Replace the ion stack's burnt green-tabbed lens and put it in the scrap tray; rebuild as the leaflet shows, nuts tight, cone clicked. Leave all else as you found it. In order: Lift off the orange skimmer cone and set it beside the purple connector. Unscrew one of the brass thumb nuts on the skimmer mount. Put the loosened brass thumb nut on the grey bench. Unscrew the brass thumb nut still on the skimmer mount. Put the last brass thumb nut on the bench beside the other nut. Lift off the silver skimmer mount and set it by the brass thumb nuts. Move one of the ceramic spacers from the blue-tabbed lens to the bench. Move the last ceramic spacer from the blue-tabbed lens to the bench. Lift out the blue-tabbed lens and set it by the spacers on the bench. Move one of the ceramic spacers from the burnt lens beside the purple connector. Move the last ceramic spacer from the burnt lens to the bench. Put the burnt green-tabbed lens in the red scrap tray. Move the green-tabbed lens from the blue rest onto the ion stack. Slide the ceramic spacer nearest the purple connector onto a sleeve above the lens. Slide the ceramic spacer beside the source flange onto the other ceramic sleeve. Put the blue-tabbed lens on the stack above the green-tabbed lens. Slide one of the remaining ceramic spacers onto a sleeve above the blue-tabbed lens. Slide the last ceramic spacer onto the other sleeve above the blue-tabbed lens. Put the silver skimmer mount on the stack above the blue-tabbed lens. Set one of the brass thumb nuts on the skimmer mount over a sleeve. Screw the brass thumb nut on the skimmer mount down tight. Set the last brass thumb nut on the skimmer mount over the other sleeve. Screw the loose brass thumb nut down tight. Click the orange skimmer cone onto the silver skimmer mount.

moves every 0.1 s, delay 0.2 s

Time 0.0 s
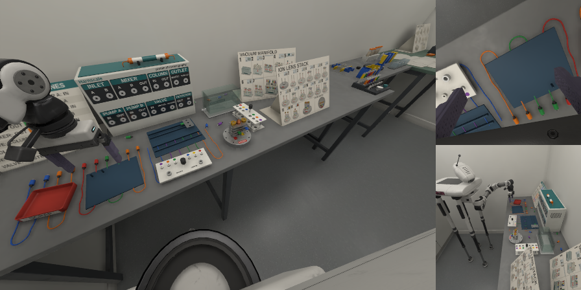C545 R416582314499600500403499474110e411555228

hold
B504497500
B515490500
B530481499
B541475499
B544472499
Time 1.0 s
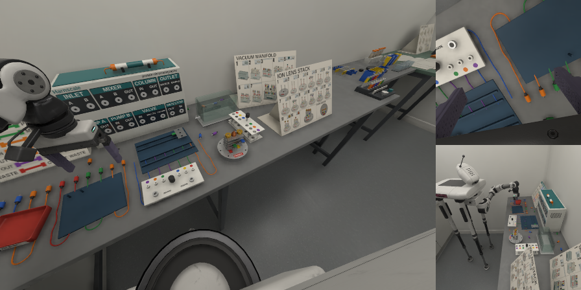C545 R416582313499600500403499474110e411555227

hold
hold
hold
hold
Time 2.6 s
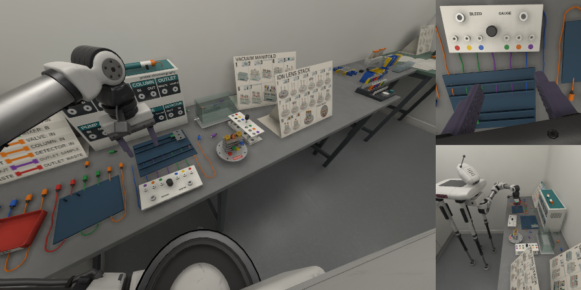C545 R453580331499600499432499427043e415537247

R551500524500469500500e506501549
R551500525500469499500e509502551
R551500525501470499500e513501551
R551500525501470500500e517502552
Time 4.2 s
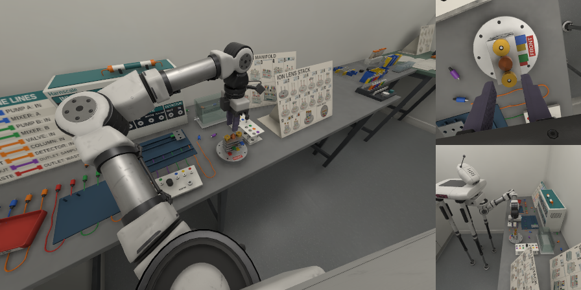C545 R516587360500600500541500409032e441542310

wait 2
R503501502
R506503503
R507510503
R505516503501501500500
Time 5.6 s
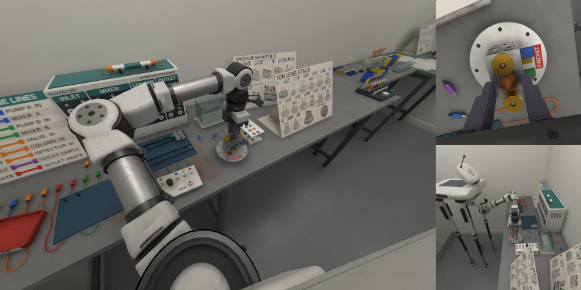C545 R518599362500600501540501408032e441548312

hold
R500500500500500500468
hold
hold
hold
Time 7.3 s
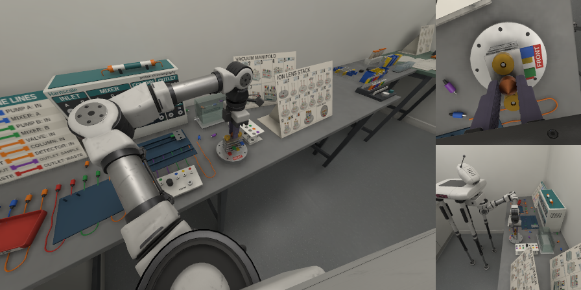C545 R518597362500600501540501408021e441546312

hold
R500497500
hold
hold
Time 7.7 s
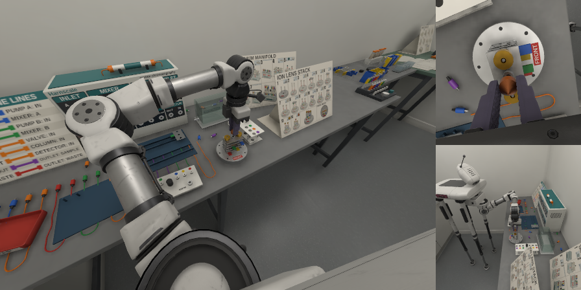C545 R518593362500600501540501408021e442545312

R497496501
R492492504
R480491511
R469494517
R459498522
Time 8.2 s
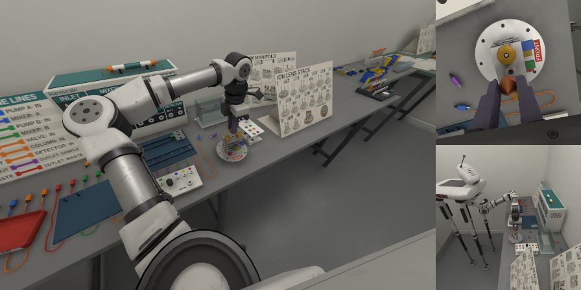C545 R513591365500600501540501408021e440544311

R456502524
R458511524
R463522521
R473536515
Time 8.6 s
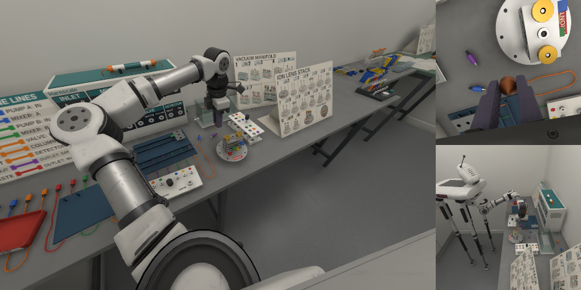C545 R496593374500600501540500408021e435548307

R484545509
R493549504
R498546502
R500539500
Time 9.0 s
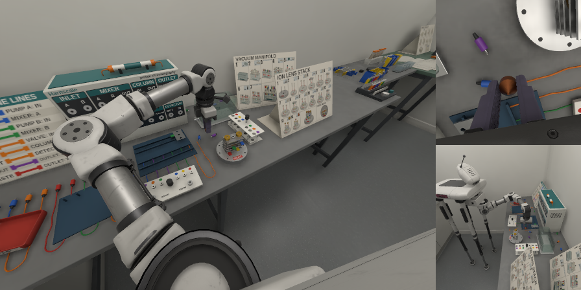C545 R490608378500600501540500408021e432556307

R501531500
R500520500
R500512500
R500507500
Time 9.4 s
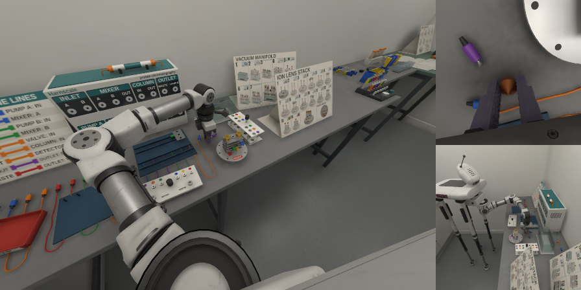C545 R490621378500600501540501408021e431562308

R500505500500500499511
R500503500
R500501500500500500500
hold
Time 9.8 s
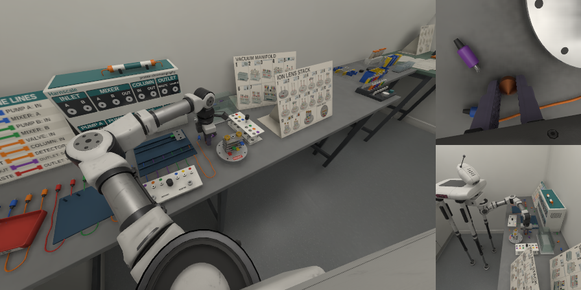C545 R490624378501600501540500408021e430564307

hold
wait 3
R500493500
R500485500500502500503
R500477500500512500500
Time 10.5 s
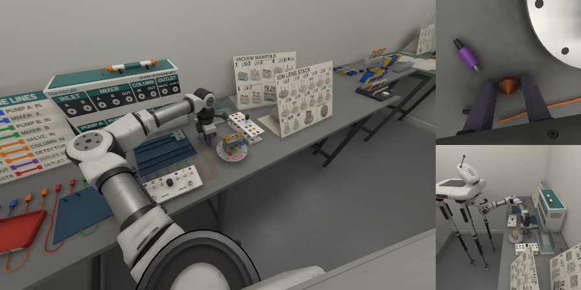C545 R490623378500600501540500408032e431563308

R500474500500524500500
R500474500500534500500
R500475500500539500503
R500477499500541500500
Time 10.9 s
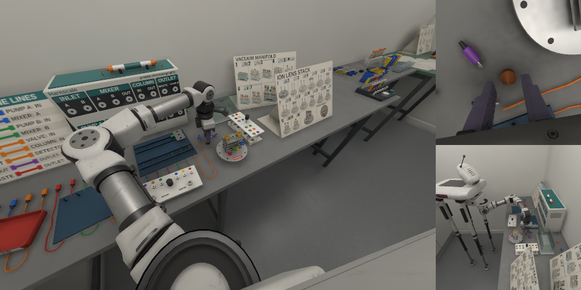C545 R490615378500600501519500402035e431560307

R501477499500541500500
R502477498500541500500
R503477497500542500500
R505478496500542500500
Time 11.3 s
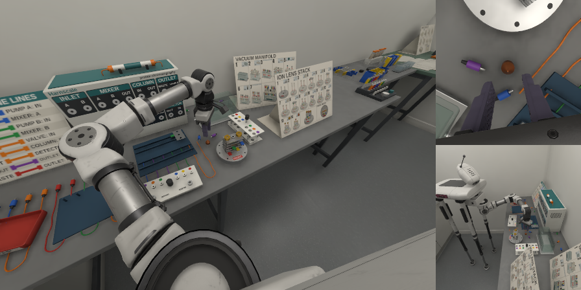C545 R490604377500600500457500410035e432558308

R507479494500541500500
R510481491500541500500e504485499
R512484489501541500500e503483497
R515489487501541501500e503492500
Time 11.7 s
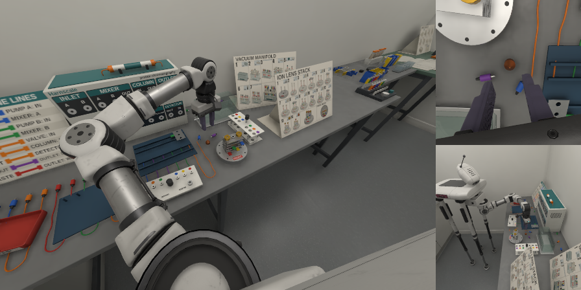C545 R492596375501600500419500442035e433555308

R517494487500541500500
R518499486500541500500
R518501485500541500500e502494500
R518502485500541500500e502491499
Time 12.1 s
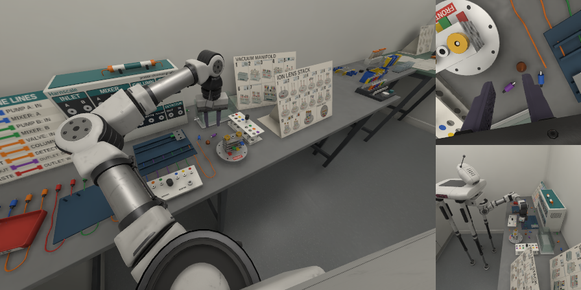C545 R499592370500600500400500496035e434554309

R518502485500540500500
R519503485500536500500
R518503485500530500500
R516502487500518500500
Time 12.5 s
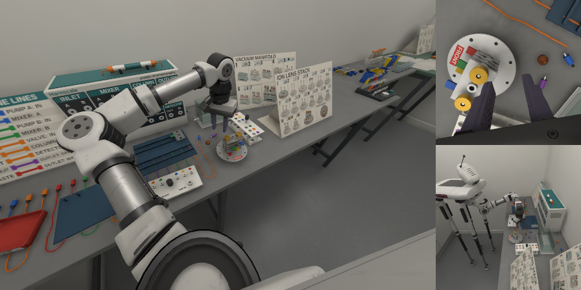C545 R506593364500600501413499550035e435553309

R511501490
R506501495
hold
hold
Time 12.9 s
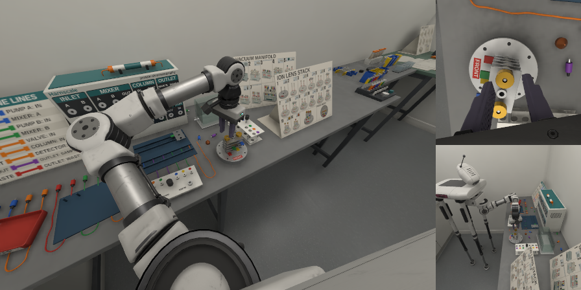C545 R511594359499600501426499567035e436554311

hold
R500506500500505500500
R500512500500510500500
R500513500500509500500
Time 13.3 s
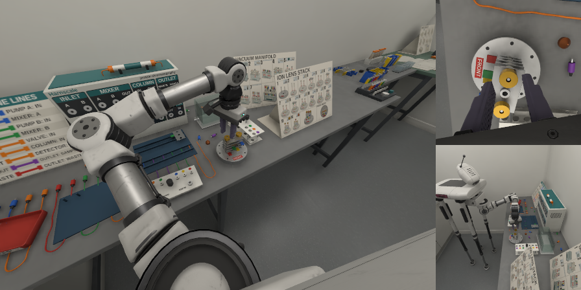C545 R512595359499600501427499569035e436554311

R500509500
R500504500
hold
hold
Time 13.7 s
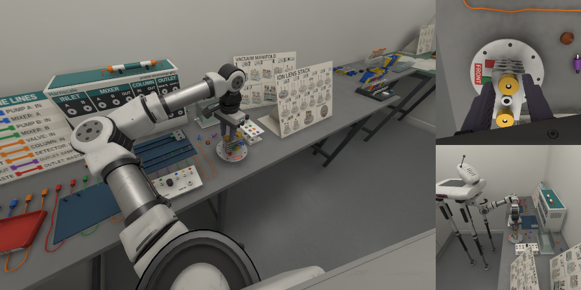C545 R512599359499600501433499574035e436557311

R500500500500500500465
hold
hold
hold
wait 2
